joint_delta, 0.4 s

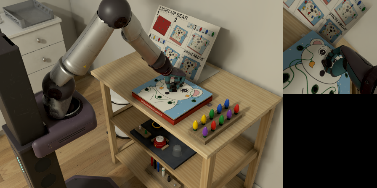R joints 41 40 34 112 62 -9 -88, 561 -80 54, 2 -3 -100, 100 4 2, 22, tips 15 26 124, 26 63 126, 6 61 124, -10 43 56, -22 41 51. Torso joints 621. Base. Camera -244 -885 876, 48 64 -60, 77 -63 -5

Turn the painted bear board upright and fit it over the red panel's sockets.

R518520523500482481502485t502524492i497486495m500492497r500499500l500500500 B500500500
